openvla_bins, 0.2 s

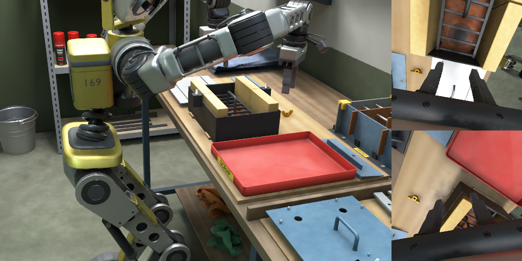R 265 -125 1294, -5 91 42, -44 35 -82, 48. L 70 -217 1480, 0 90 43, -95 13 -27, 48. Base. Camera 601, 2 -90 -43

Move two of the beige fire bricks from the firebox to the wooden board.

110 121 143 127 196 156 111 110 140 102 127 127 130 111 128 128 128
